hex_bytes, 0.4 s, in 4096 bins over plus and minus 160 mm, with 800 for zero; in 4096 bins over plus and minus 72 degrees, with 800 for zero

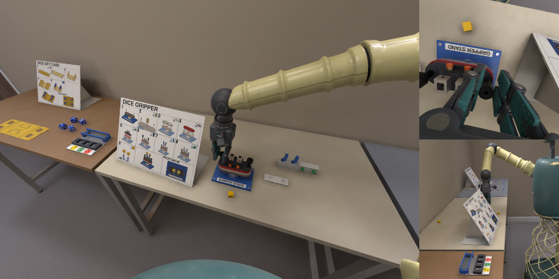R 46 474 462, 0 100 0, -91 0 42, 24. Base. Camera 605, 0 65 76, 100 0 0

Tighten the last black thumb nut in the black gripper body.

7B58A17FC806801D3AD1D800800800
